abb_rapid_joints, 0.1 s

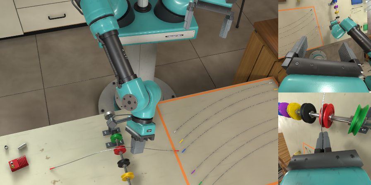R joints -5 51 77 113 -35 121, 785 -170 897, 55 -21 -81, -81 -39 -45, 0. L joints -32 21 93 -25 42 -152, 636 37 1259, 52 -29 -80, -28 -95 15, 94. Camera 1302 -288 1879, -60 13 -79, 17 98 3
T_ROB_R: MoveAbsJ [-5.2,51.4,77.1,113.0,-34.6,121.5], vmax, fine, tool0;
T_ROB_R: g_MoveTo 0.0;
T_ROB_L: MoveAbsJ [-32.1,20.7,93.4,-25.3,41.6,-151.7], vmax, fine, tool0;
T_ROB_L: g_MoveTo 94.0;

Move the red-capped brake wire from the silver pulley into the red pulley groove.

T_ROB_R: MoveAbsJ [-5.2,51.5,77.0,113.0,-34.6,121.6], vmax, fine, tool0;
